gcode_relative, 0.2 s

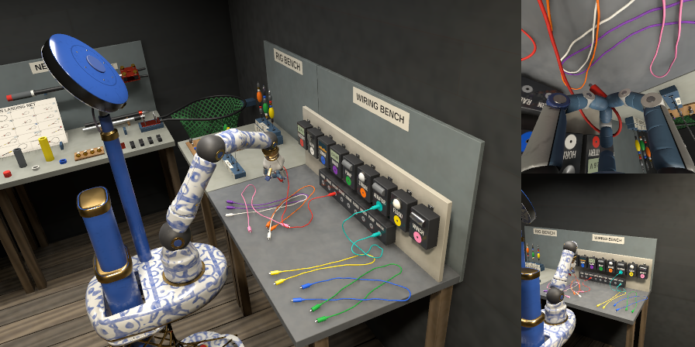R 567 266 957, 24 38 -89, -37 88 28, 1, tips 0 -9 130, 8 1 134, -9 1 134. Base. Camera -45 -1334 1930, 28 83 -49, 92 -37 -10

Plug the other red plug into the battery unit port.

G91 G1 X19.2 Y40.2 Z6.0 A-1.6 B-11.3 C11.0 S3.3
M100 (thumb) 0.0 1.1 -0.8
M100 (index) -1.0 -1.0 -0.8
M100 (middle) 1.1 0.0 -0.9
